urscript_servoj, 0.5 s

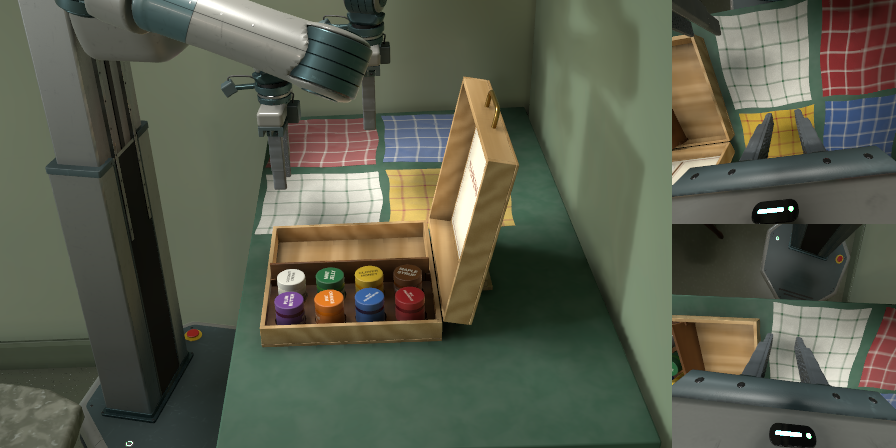R joints 79 14 -120 137 -122 77 -57, 301 -51 913, 0 0 -100, -12 99 0, 41. L joints 96 28 -121 126 76 -64 114, 443 112 972, 0 0 -100, -23 97 0, 40. Torso joints 848. Base. Camera 811 -1515 1751, -23 82 -52, 97 24 -5
servoj([1.3775, 0.2486, -2.0967, 2.3969, -2.1348, 1.3520, -0.9997]) # right
rq_move(174) # right
servoj([1.6694, 0.4803, -2.1115, 2.2051, 1.3332, -1.1228, 1.9840]) # left
rq_move(176) # left
set_torso([0.848])
set_base([0.000, 0.000, 0.0000])

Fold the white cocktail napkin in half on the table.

servoj([1.2609, -0.0124, -2.0828, 2.2543, -2.1441, 1.4058, -0.9671]) # right
servoj([1.5499, 0.5038, -2.1852, 2.1748, 1.1623, -1.0804, 2.0096]) # left
set_torso([0.849])
